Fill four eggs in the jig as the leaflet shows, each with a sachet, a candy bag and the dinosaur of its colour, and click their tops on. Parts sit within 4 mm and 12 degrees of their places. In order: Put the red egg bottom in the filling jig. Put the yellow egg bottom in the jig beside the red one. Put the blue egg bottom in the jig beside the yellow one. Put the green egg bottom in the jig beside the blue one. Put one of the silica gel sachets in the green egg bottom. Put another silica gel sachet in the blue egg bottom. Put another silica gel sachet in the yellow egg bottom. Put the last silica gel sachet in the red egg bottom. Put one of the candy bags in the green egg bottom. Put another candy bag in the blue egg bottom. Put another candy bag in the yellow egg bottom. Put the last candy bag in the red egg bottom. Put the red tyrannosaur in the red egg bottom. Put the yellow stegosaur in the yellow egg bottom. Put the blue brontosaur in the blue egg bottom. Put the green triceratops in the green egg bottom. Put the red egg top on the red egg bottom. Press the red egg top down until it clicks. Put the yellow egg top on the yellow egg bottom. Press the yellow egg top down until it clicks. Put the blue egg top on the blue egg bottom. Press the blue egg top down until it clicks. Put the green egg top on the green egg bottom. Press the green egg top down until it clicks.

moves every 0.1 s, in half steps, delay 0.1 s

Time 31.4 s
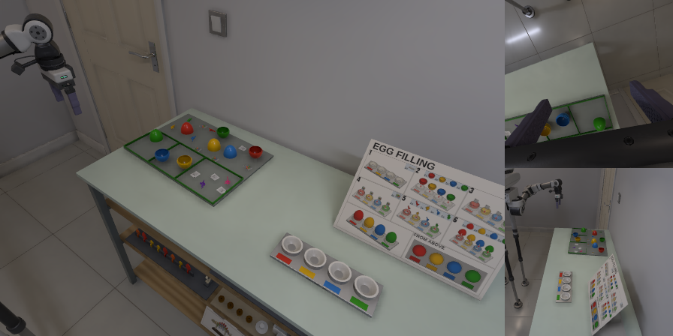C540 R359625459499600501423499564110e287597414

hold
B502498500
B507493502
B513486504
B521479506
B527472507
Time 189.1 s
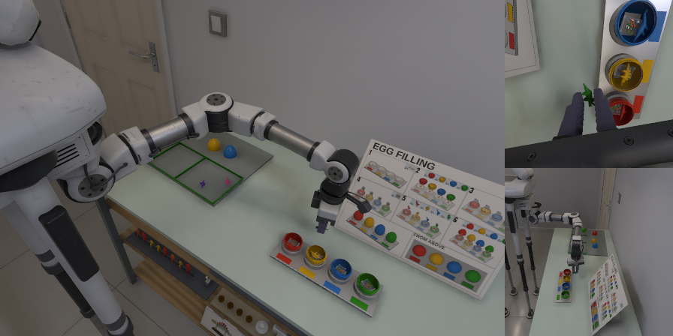C540 R561670377499600500464500407016e485606424

R582500388500526500500
R581498392501524499500
R575502401500522497500
R559512421500518497500
R541526445500514497500
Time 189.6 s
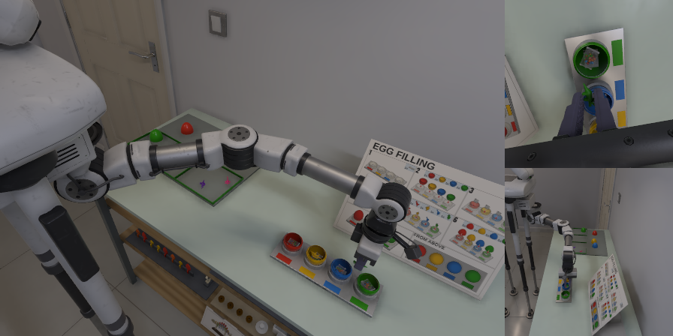C540 R580671351499600500447499415016e499611390

R525534474
R511536491500502500510
R503524500500500500509
hold
hold
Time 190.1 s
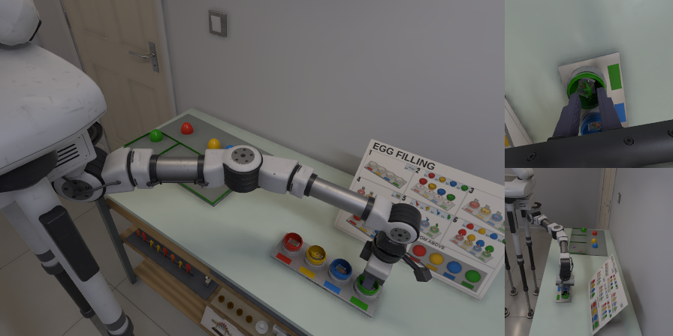C540 R583677348500600500444500417026e500614382

hold
hold
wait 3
R500482500
R496466504500500500540
R478460529500500500540
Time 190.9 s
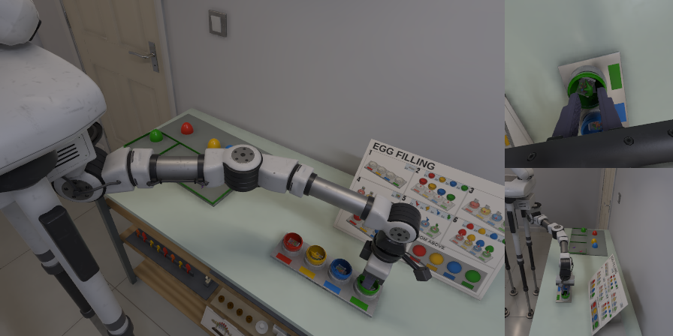C540 R583675348500600500444500417025e500613383

R455468556500500500540
R433482585500500500540
R420494598500500500528
R413502605
R412500607
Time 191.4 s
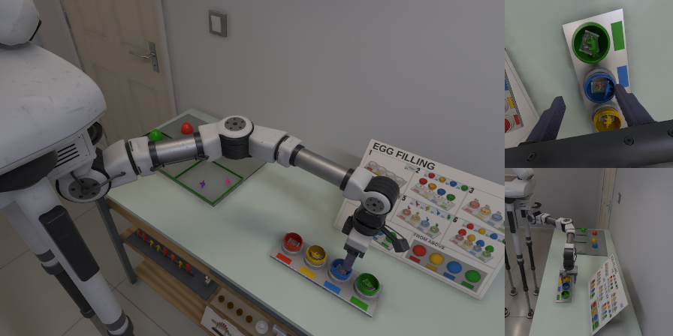C540 R569670365501600500444501417075e490607415

R411500608
R411500608
R412502607e410500600
R412502607
R409502607
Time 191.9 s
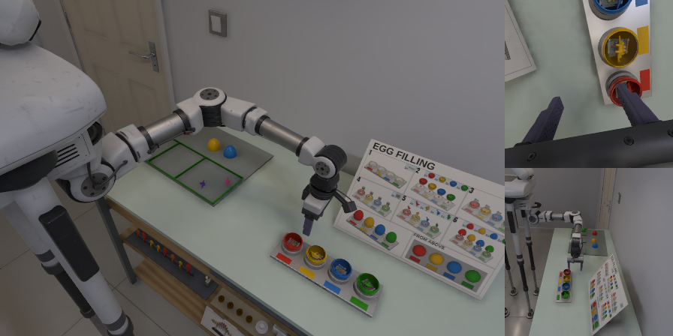C540 R547670392501600500444501417075e469605443

R409500607
R412500607
R412500607
R412500607
R412500607
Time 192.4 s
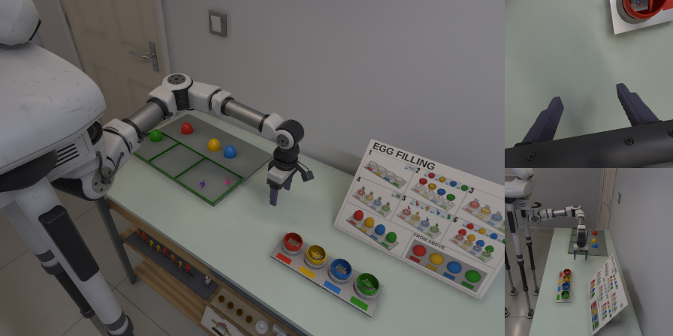C540 R525670418501600500444500417075e440604459

R412500607
R411502605
R411502605
R411500605
R412500604e400506501
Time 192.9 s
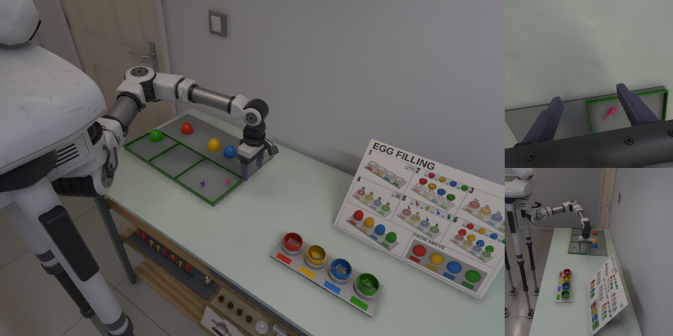C540 R502670445501600500444500417075e412604464

R412500604e407512497
R411500605e409506491
R411500605e420502488
R411500605e426502485
R412500604e435506485
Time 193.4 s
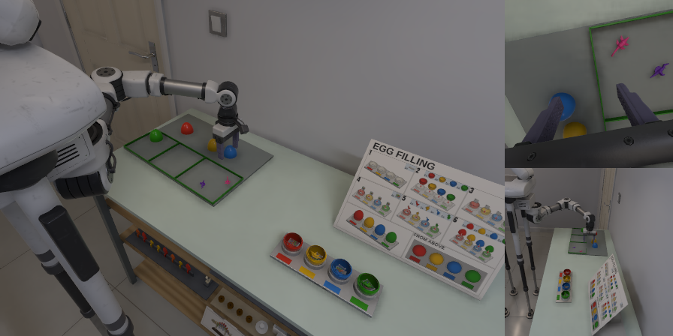C540 R480670471500600500444500417075e389605462

R412500604
R412500604
R411500605
R412500604
R412500604
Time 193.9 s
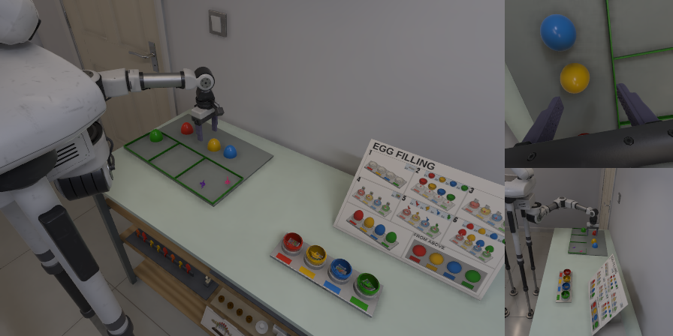C540 R458670498500600500444500417075e377607458

R413500600
R422500591
R434500578
R450500558
R466500542
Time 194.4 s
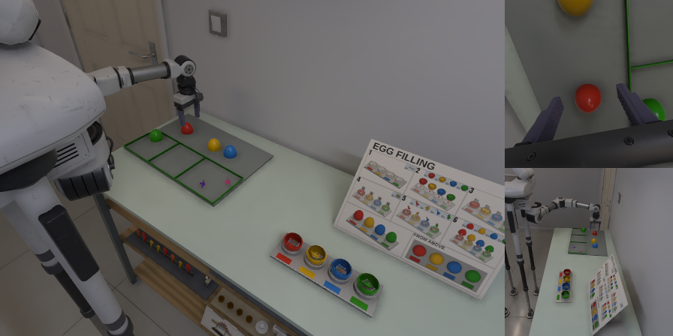C540 R439670521500600500444500417075e375608457

R481500523
hold
hold
hold
hold
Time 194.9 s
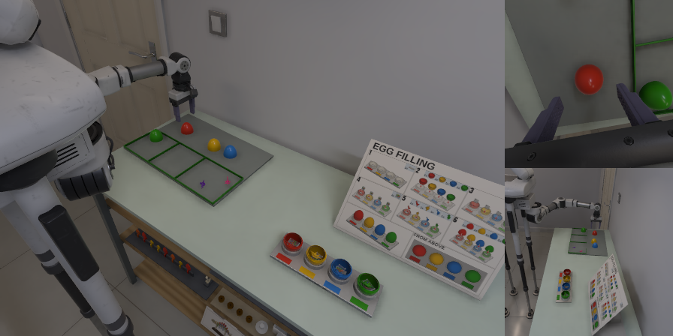C540 R436670525500600500444500417075e376609458

R500512500500500500494
R500528500
R501548499
R500558500
R500556500
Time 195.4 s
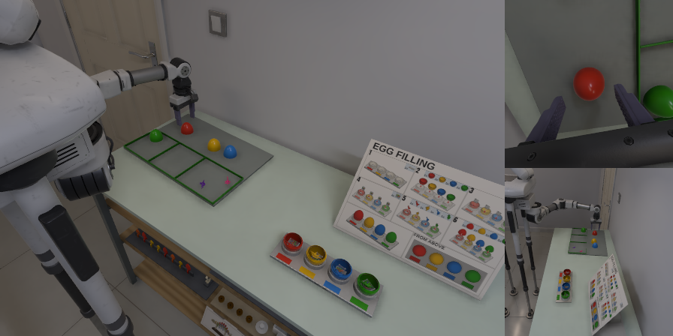C540 R436678525500600500444500417069e376613458

R500546500
R500534500
R500528500
R500514500
R500506500
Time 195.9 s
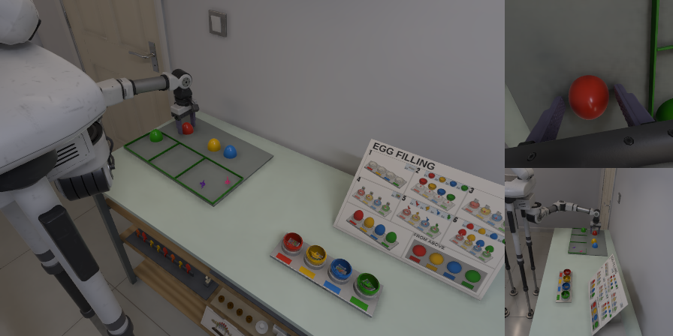C540 R436686525500600500444500417069e376617458

R500500500
R500500500500500500479
hold
hold
hold
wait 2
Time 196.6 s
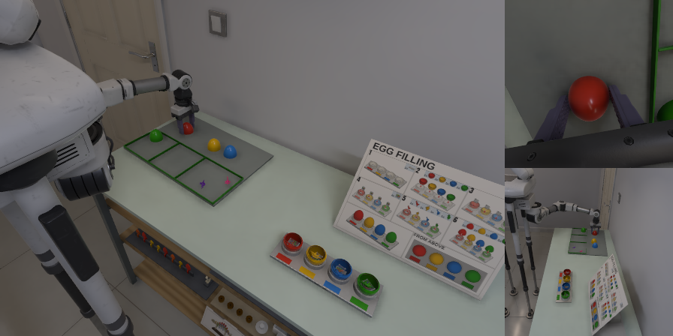C540 R436686525500600500444500417053e376617458

hold
hold
hold
R500482500
R500458500
R500424500
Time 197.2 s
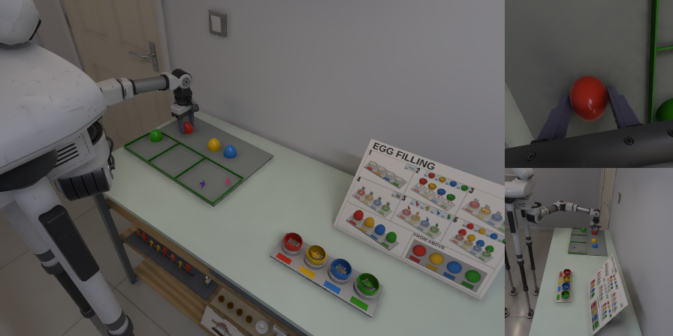C540 R436683525500600500444500417050e376615458

R504404496
R521396473
R541408445
R562442415
R572478398
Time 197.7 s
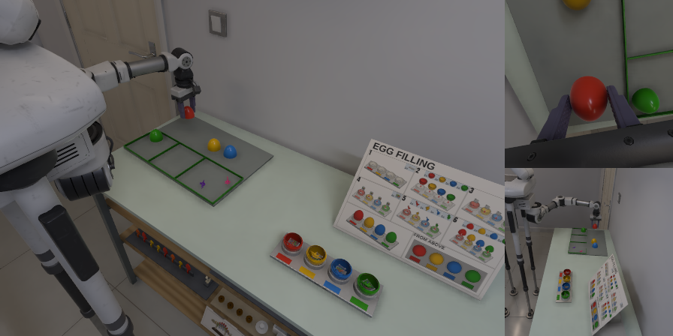C540 R443661515500600501444500417050e375603456

R579498388
R581502386e510498504
R583502386
R584502386
R584502386
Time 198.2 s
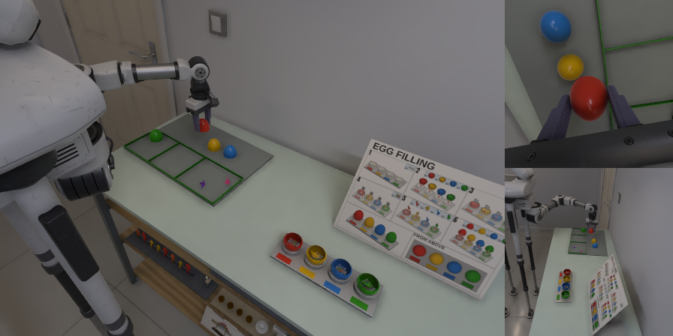C540 R463661487500600501444500417050e378601457

R582500385
R582500385
R582500385
R582500385
R581500386
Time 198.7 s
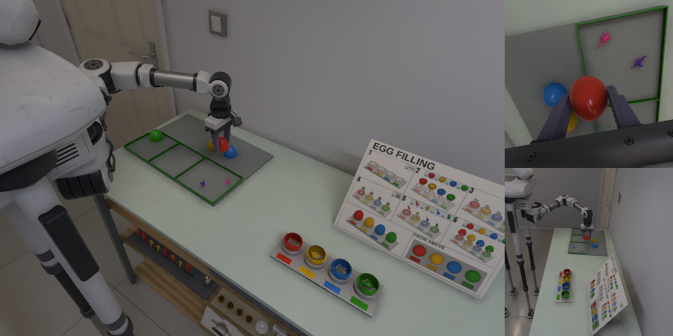C540 R483661457500600500444500417050e393598461

R581500386
R582500385
R582500385
R582500385
R581500386
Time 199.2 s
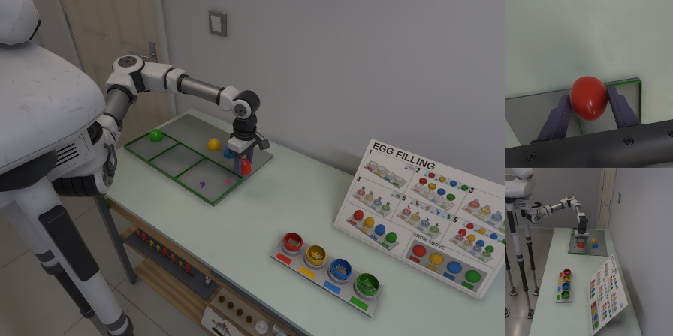C540 R503661429500600500444500417050e420595462

R581500386
R581500386
R582500385
R579500385e622510448
R578500386e613510442
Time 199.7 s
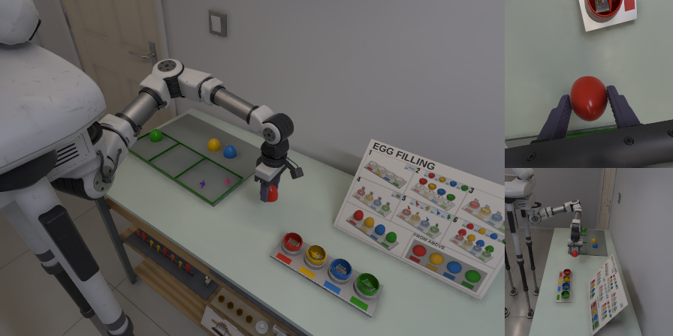C540 R523661400500600500444500417050e451595452

R572500395
R564498409
R548498432
R531500455
R515500478
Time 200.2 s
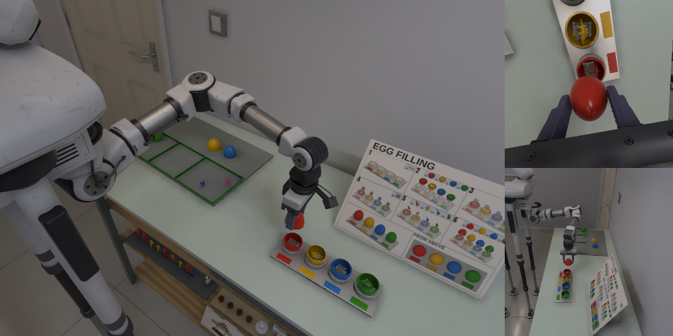C540 R537661380500600500444500417050e470596439

hold
R500500500
hold
hold
R497514500
R496530499
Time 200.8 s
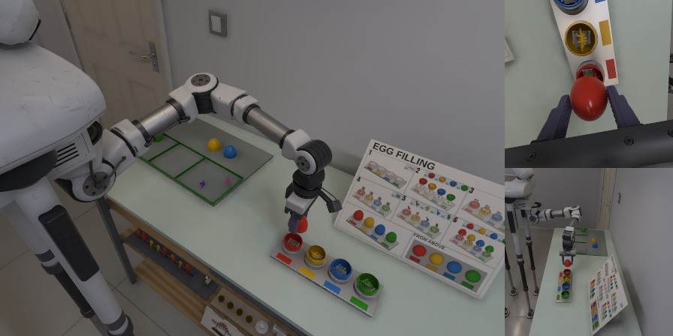C540 R538661379500600500444500417050e471596438

R496552499
R497562500
R497560500
R500546500
R500532500
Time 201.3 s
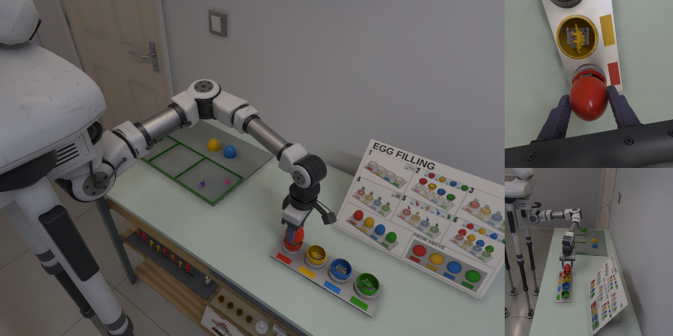C540 R537674378500600500444500417051e472602439

R500522500500498500513
hold
R500504500
hold
hold
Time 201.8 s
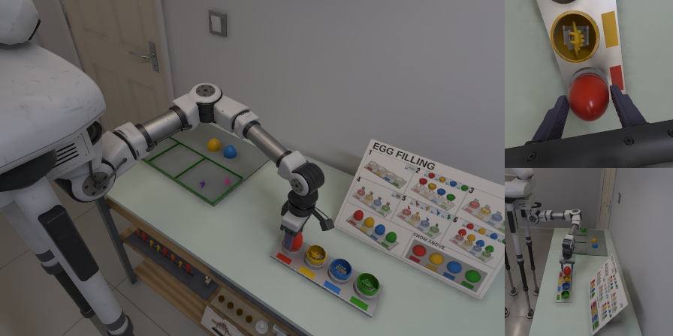C540 R537678378500600500445500417065e472604439

hold
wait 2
R500488500
R500476500
R500460500
R500452500500500500460
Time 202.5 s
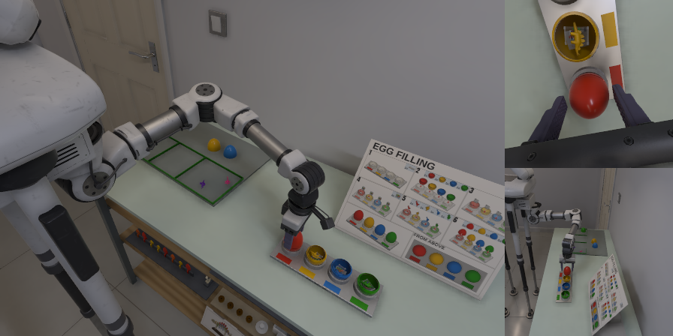C540 R537675378500600500445500417065e472602439

R500456500500500500460
R500470500500500500460
R500484500
hold
R500500500500500500461
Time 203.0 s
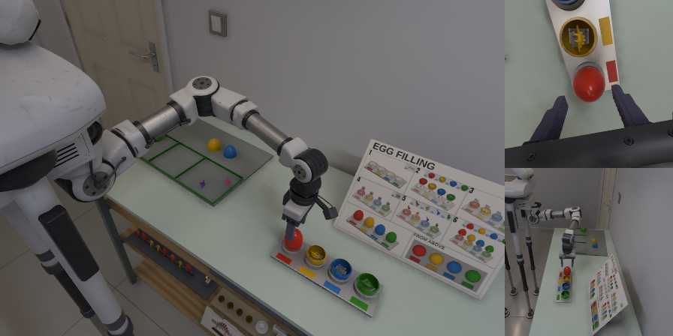C540 R537666378500600500445500417048e471598439

R500502500500500500469
hold
hold
hold
hold
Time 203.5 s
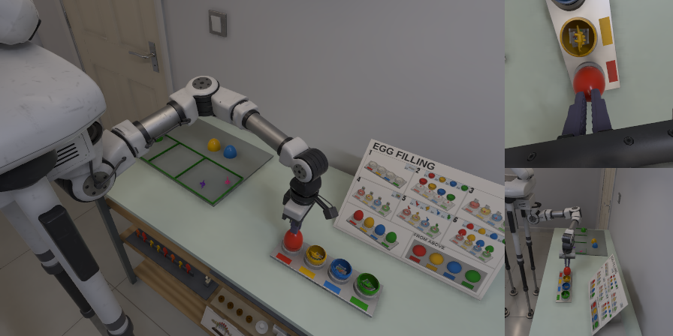C540 R537667378500600500445500417009e471598439

R500506500
R500510500
R500514500
R500516500
R500522500
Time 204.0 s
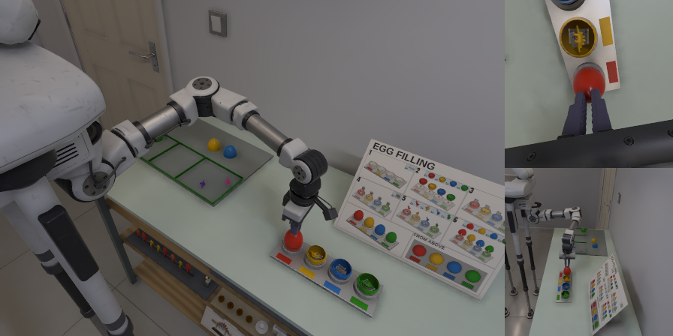C540 R537668378501600500445500417009e471599439

R500528500
hold
hold
R499508501
R497488503
R496454510
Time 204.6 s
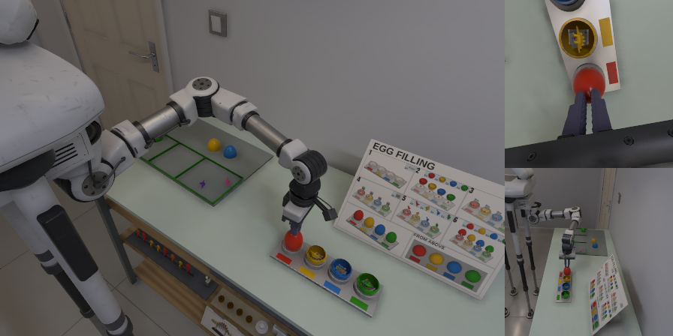C540 R537668378500600500445500417009e471599439

R486424523500500500540
R465438557500500500540
R446472595500502500540
R434496616499500501540
R431500619499500501540
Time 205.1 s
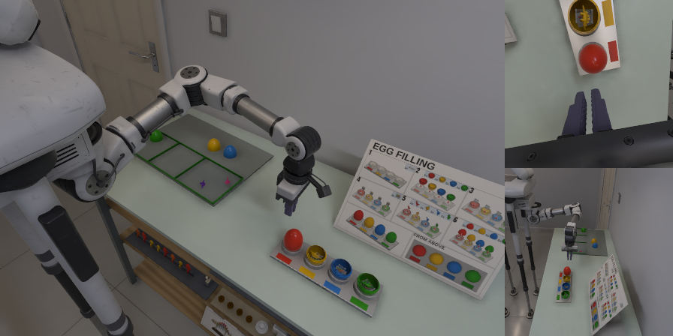C540 R529657392500600500444500417014e455593449

R431500616501500501540
R432500618501500501539
R432500618
R432500618
R431500616
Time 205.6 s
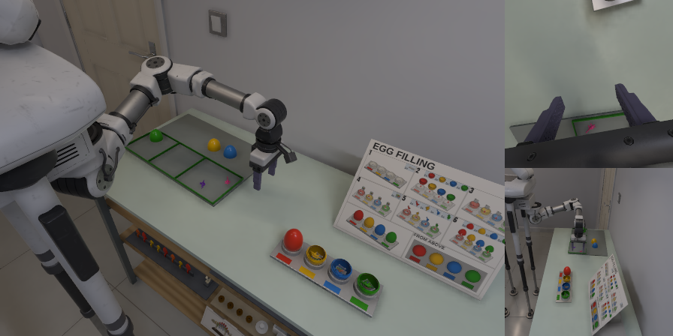C540 R512656421500600500444500417075e428594460

R431502616
R432502618
R432504618
R432508615
R432514615
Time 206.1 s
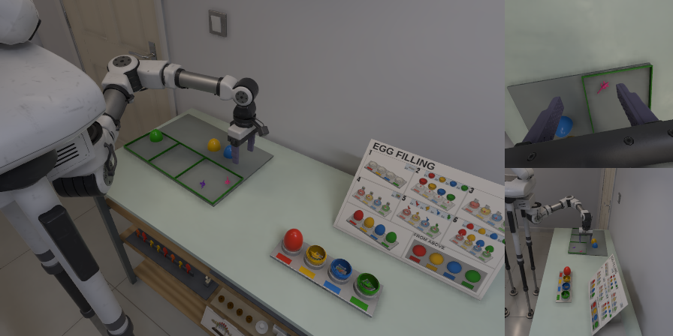C540 R495657451500600500444500417075e404597462

R432520615
R432524615
R432532612
R435536609
R442536599
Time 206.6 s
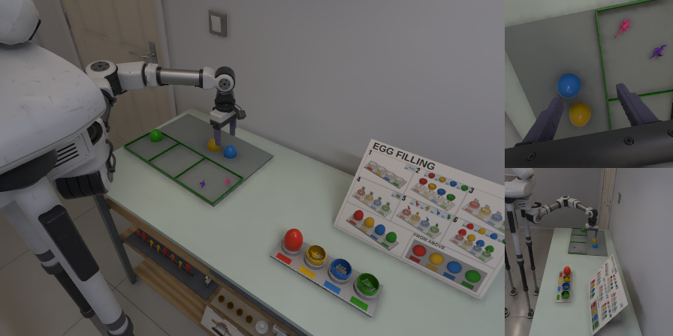C540 R478663479500600499444499417075e390602461

R448532586
R462526563
R477516542
R489508520
hold
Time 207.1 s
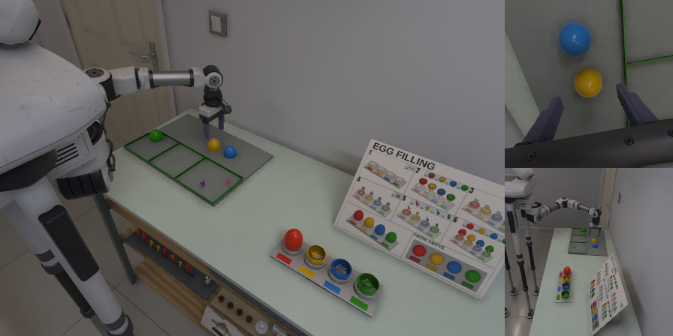C540 R469669496500600500444499417075e386606461

hold
R500500500
hold
R500508500500500500494
R500518500
R499536499e500526503
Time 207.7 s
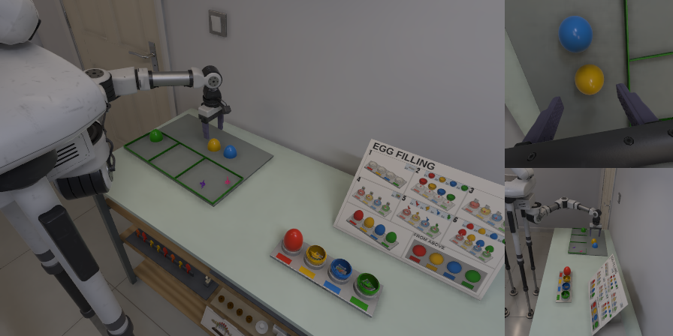C540 R468671497500600500444500417071e386607461

R499552499
R499560499
R499554499
R500542500
R500532500
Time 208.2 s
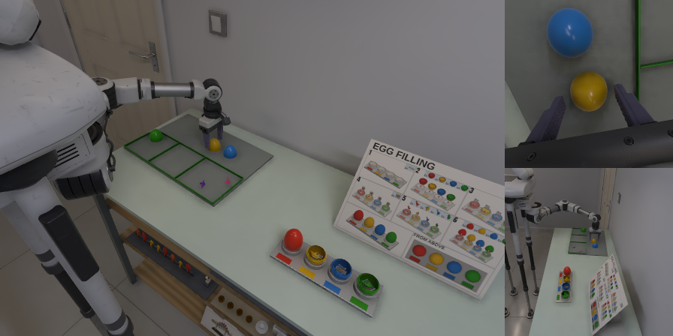C540 R468684496500600500444500417069e386614461

R500520500
R500510500
hold
hold
R500500500500500500480
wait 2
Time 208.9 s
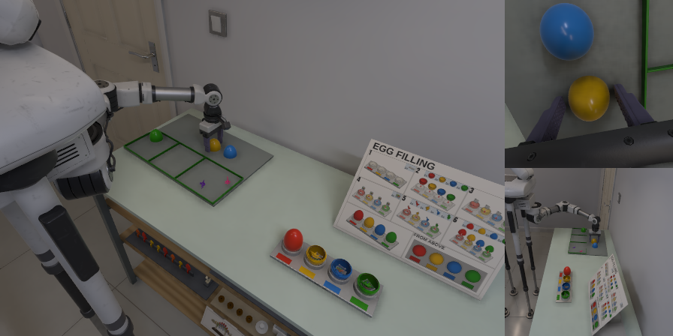C540 R468686496500600500444500417069e386615462

hold
hold
hold
hold
hold
R500480500
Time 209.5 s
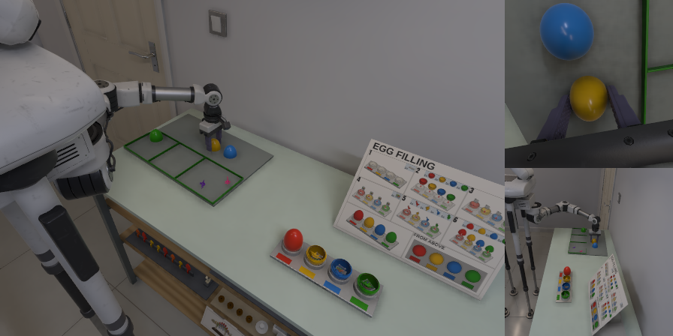C540 R468686496500600500444500417050e386615462

R500458500
R500424500
R506400494
R520394470
R542410438
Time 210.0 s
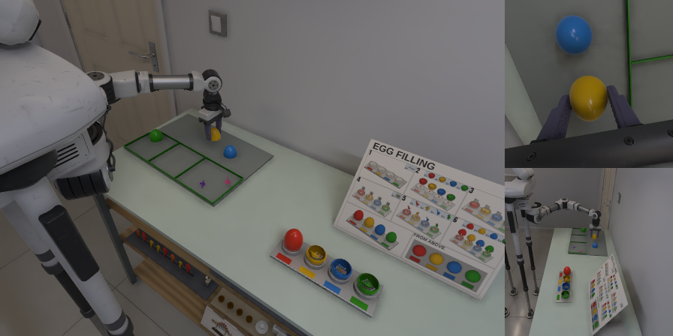C540 R469668495500600500444500417051e386605461

R563446408
R574478391
R579498382
R579502382
R579502382
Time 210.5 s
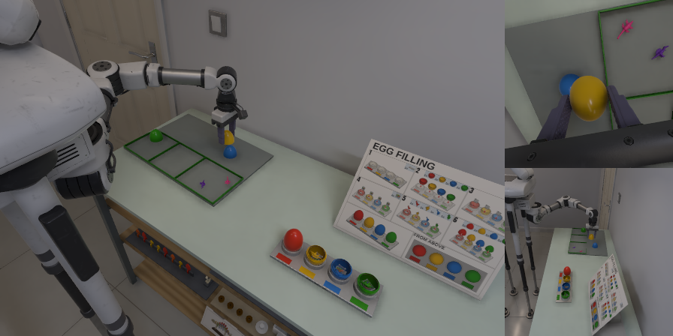C540 R487661468500600500444500417051e397600462

R579500382
R581500381
R581500381
R579500382
R578500381e603502488
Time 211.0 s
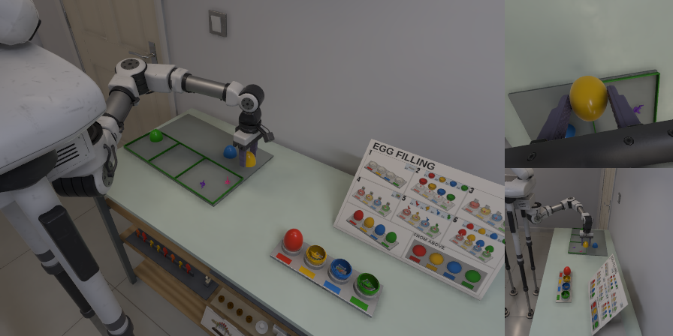C540 R507661438499600500444500417051e420597462

R578500381
R579500379
R579500382
R578500381
R579500382
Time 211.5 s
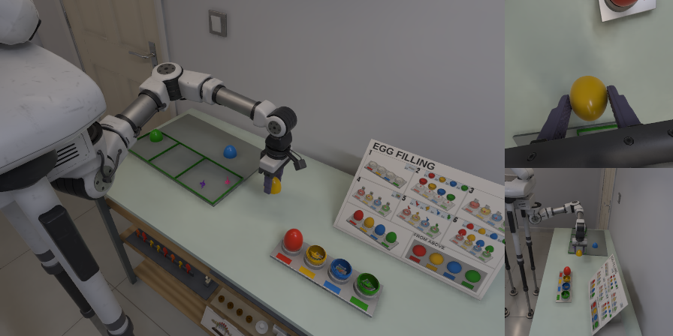C540 R526661408499600500444500417051e449597454

R578500381
R578500381
R576498382
R570500392
R561500407
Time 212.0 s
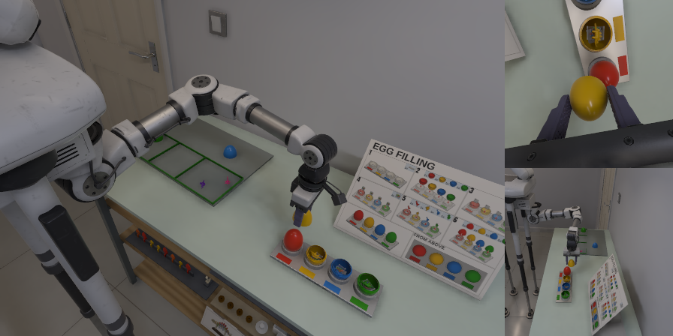C540 R545661379499600500444499417051e475598434

R546500431
R531498453
R516500477
hold
hold
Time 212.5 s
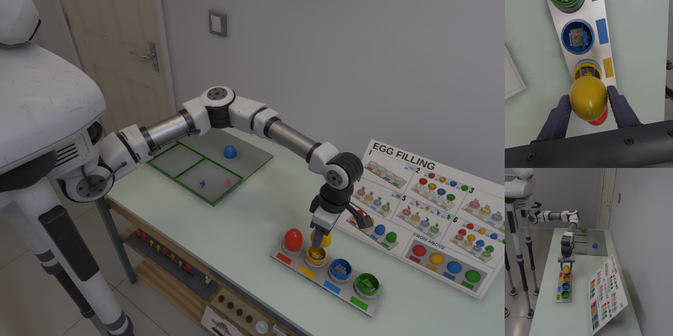C540 R552661368499600500444500417051e483599425

hold
R501514501
R501532501
R501552501
R501562501
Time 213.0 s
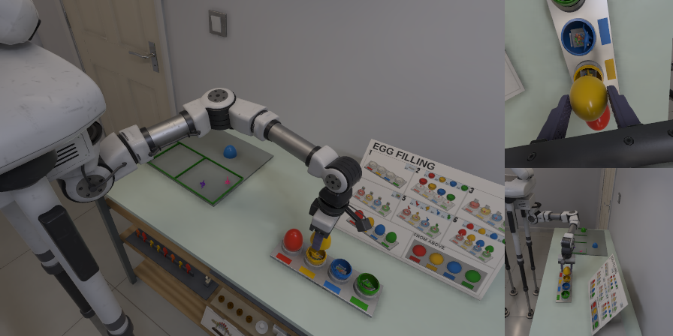C540 R553666368500600500444500417051e483601425

R501558501
R501546501
R500532500501500499497
R500522500501500499513
R500512500
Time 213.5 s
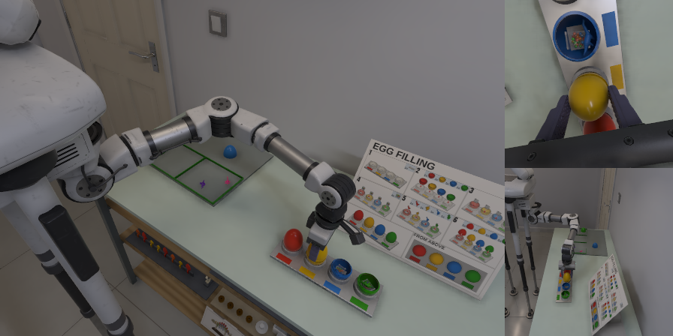C540 R553677368500600500444500417054e484606425

hold
hold
hold
hold
hold
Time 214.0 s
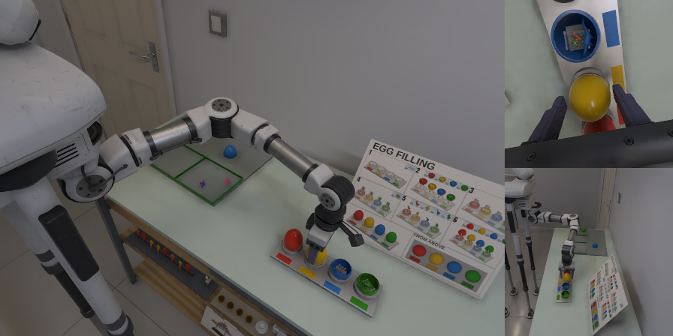C540 R553678369500600500444500417065e484607425

hold
R499488499
R500474497
R501458499
R500452500500500500460
R500458500500500500460
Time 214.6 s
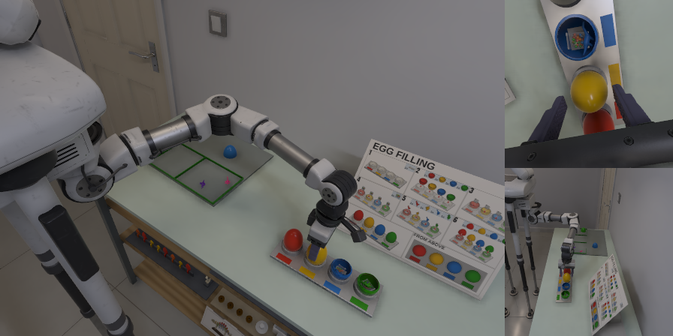C540 R553671368500600500444500417065e484603425

R499470499499500501460
R500484500
hold
R500498500500500500463
R500500500500500500471
